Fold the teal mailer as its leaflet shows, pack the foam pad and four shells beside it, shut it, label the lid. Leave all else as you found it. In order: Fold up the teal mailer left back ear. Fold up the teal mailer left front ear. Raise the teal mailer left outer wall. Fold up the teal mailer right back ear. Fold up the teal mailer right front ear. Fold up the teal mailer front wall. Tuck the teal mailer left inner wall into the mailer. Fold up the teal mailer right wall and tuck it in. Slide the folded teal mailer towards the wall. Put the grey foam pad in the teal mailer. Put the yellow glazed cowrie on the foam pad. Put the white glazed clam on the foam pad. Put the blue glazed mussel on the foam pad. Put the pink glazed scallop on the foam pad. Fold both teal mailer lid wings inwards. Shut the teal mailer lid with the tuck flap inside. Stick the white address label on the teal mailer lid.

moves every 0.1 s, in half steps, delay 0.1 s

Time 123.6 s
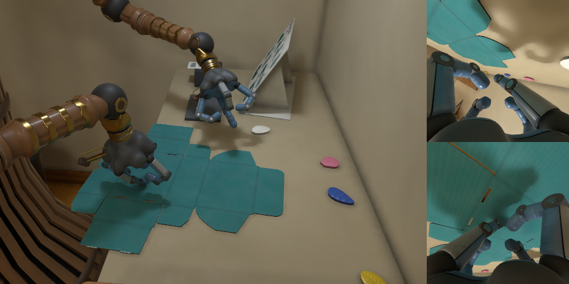C532 R456668463517597518535477591007t500507674i534500632m500534632r466500633e382587368 L518646516534564431507571570015t500500679i534500632m500466632r466500632e413588629

L450436498541548494500
Rt500486507 L438440498547536496500
Rt500484508 L429446497544522494500
Rt500481510 L421452499534512490500
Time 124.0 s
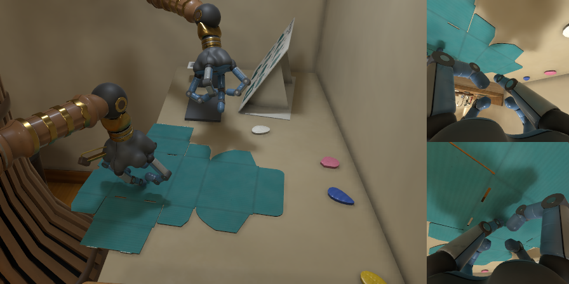C532 R456668464517597518535477591008t500507675i534500632m500534632r466500633e382587368 L507633517516581444536548580015t500500679i534500632m500466632r466500632e429567636

Rt500480510 L416460500524504491500
Rt500479510 L412468503517500491500
L411480505510498495500e486492520
Rt500478510 L415490505505498496500
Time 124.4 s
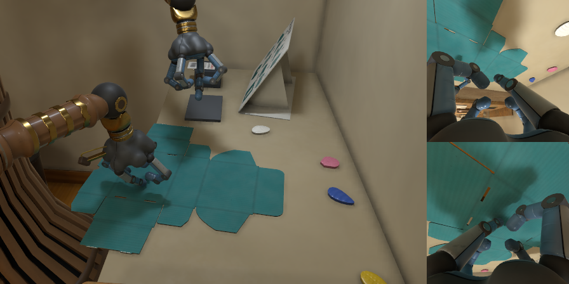C532 R456667464517597518535477591010t500505676i534500632m500534632r466500633e382587368 L489625518520589460543529586015t500500679i534500632m500466632r466500632e431559640

Rt500481510 L431496503504500498500
L465498500
L530502497501500503500
Rt500478511 L585508495496502507500
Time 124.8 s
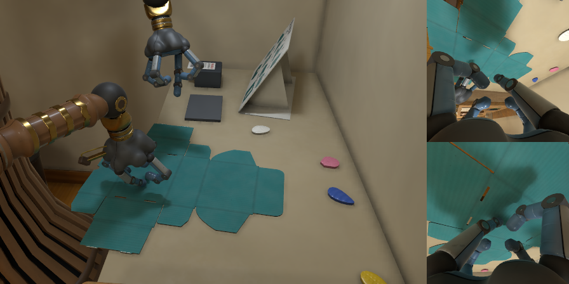C532 R456667464517597518535477591011t500504676i534500632m500534632r466500633e382588369 L476623519523590462543525587015t500500679i534500632m500466632r466500632e427560644

Rt500476511 L606516494491504511500
Rt500474511 L603526497484502511500
Rt500475511 L596538500473496510500
Rt500473512 L588548502463488511500
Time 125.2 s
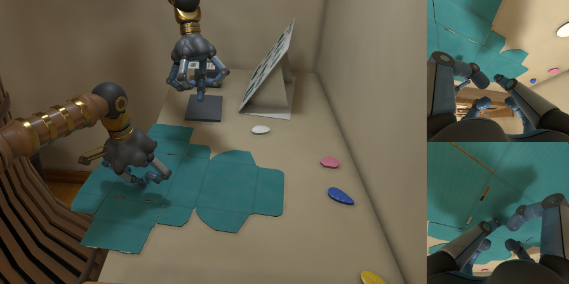C532 R456667464517597519535477591011t500504676i534500632m500534632r466500633e382587368 L496627517516589456542534584015t500500679i534500632m500466632r466500632e433558638

Rt500475512 L578558503453474509500
Rt500473512 L566566503448458506500e418610476
L551568505455446505500e410608471
Rt500472512 L533562520466446505500e412590475
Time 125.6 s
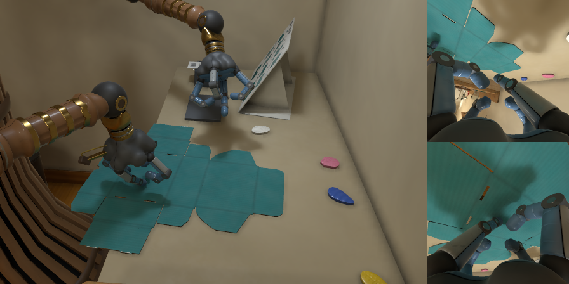C532 R456667464517597519535476591012t500503677i534500632m500534632r466500633e382587368 L514639517520572433524563574015t500500679i534500632m500466632r466500632e423576633

Rt500471511 L505542554483468501500
Rt500471512 L487522576494488499500
L488508551
Rt500473512 L494502513
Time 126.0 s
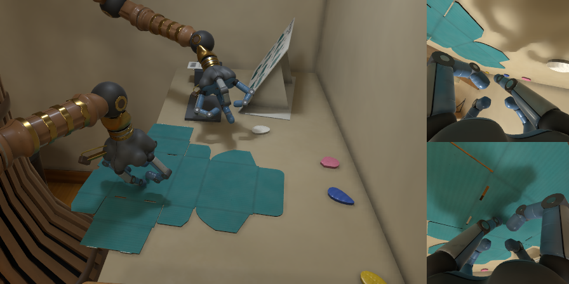C532 R456667464517597519535476591013t500502677i534500632m500534632r466500633e382587369 L517649527535562429505574567015t500500679i534500632m500466632r466500632e407588633

Rt500472512
hold
hold
Rt500471512
